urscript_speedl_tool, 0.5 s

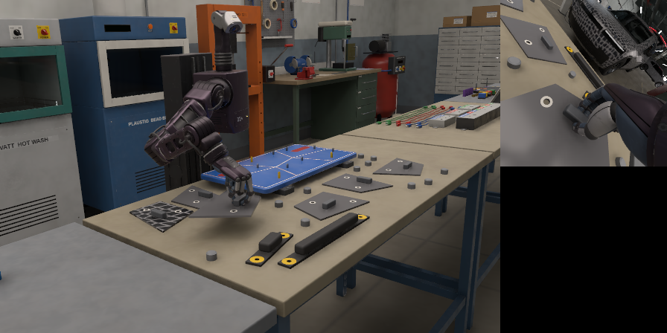R -40 395 1136, 0 100 0, 92 0 -39, 13, tips 12 25 104, 20 51 105, 5 51 105, -8 34 48, -18 35 43. Base. Camera 468, -1 26 97, 100 3 0

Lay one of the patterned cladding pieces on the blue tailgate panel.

speedl(in_tool([0.135, 0.040, -0.046, 0.01, 0.01, -0.77]), a=5)
rq_move(255)
set_thumb([0.000, 0.000, 0.000])
set_index([0.000, 0.000, 0.000])
set_middle([0.000, 0.000, 0.000])
set_ring([0.000, 0.002, -0.002])
set_little([0.000, 0.000, 0.000])
set_base([0.000, 0.000, 0.000])
